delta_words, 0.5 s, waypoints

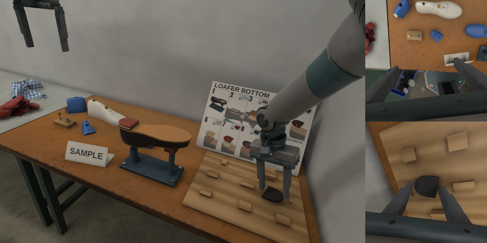R 337 474 452, 27 96 -11, -69 27 68, 63. L -475 145 750, 0 100 0, 99 0 -16, 128. Base. Camera 521, 4 48 88, 100 -9 0

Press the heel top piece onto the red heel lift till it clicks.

R right 3 down 12 near 2 tipaway 0 L right 0 tipaway 0 B500500500
